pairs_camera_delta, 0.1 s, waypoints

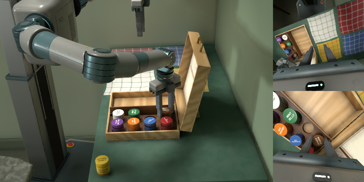R 123 91 1544, 5 85 53, 82 -33 46, 48. L 20 -274 1665, 5 85 52, 19 -52 83, 47. Base. Camera 1751, -5 -85 -52

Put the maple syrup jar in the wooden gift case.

R: position x=+0 y=+2 z=+1 rotation rx=+0.0 ry=+0.3 rz=-0.3 grip=-7 | L: position x=+0 y=+0 z=+0 grip=-1 | base forward=+0 left=+0 turn_left=+0.0
